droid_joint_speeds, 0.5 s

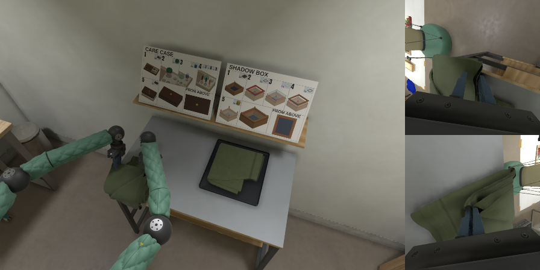R joints 87 19 -89 54 -79 106 128, 957 -128 850, -38 1 -93, -93 2 38, 4. L joints 85 15 -87 54 98 -106 -50, 948 61 838, -38 1 -93, 93 -2 -38, 26. Torso joints 547. Base. Camera 314 -666 2101, 61 20 -77, 31 -95 1

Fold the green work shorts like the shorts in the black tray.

[0.01, 0.00, 0.00, 0.00, 0.00, 0.01, 0.00, 0.94, 0.07, 0.00, -0.06, -0.01, 0.05, 0.02, -0.02, 0.70, -0.009, 0.000, 0.000, 0.000]
